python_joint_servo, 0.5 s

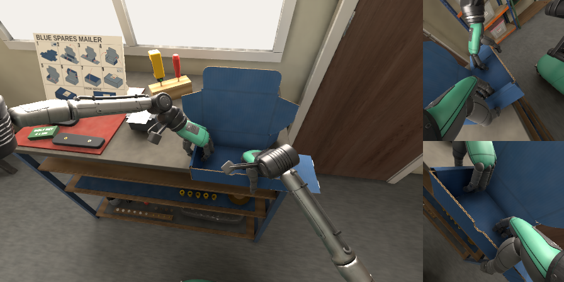R joints 18 14 -33 110 7 -81 22, 459 -54 782, -8 -3 -100, 96 25 -9, 78, tips 15 2 124, 21 92 125, 4 98 124, -12 89 122, -27 91 109. L joints 87 41 -106 80 122 -49 -69, 509 119 797, 0 3 -100, 0 100 3, 16, tips 15 -32 123, 21 -63 124, 4 -64 124, -12 -63 121, -28 -65 109. Torso joints 252. Base. Head 8 41. Camera 131 12 1304, 66 10 -74, 14 -99 -2
right.servo_j([0.318, 0.252, -0.580, 1.915, 0.115, -1.421, 0.391])
right.gripper.move(0.078)
right.move_thumb(0.015, 0.002, 0.124)
right.move_index(0.021, 0.092, 0.125)
right.move_middle(0.004, 0.098, 0.124)
right.move_ring(-0.012, 0.089, 0.122)
right.move_little(-0.027, 0.091, 0.109)
left.servo_j([1.521, 0.717, -1.846, 1.399, 2.130, -0.849, -1.205])
left.gripper.move(0.016)
left.move_thumb(0.015, -0.032, 0.123)
left.move_index(0.021, -0.063, 0.124)
left.move_middle(0.004, -0.064, 0.124)
left.move_ring(-0.012, -0.063, 0.121)
left.move_little(-0.028, -0.065, 0.109)
torso.move(0.252)
base.move(0.000, 0.000, 0.000)
head.move(0.139, 0.720)

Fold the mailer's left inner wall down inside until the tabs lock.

right.servo_j([0.325, 0.246, -0.580, 1.881, 0.131, -1.432, 0.383])
right.gripper.move(0.076)
right.move_thumb(0.015, 0.002, 0.125)
right.move_index(0.021, 0.091, 0.125)
right.move_middle(0.004, 0.095, 0.125)
left.servo_j([1.508, 0.710, -1.840, 1.382, 2.128, -0.847, -1.213])
left.gripper.move(0.000)
left.move_thumb(0.018, -0.060, 0.112)
left.move_index(0.020, -0.044, 0.119)
left.move_middle(0.005, -0.054, 0.122)
left.move_ring(-0.012, -0.058, 0.120)
left.move_little(-0.028, -0.059, 0.109)
base.move(0.000, 0.000, 0.001)
head.move(0.139, 0.718)
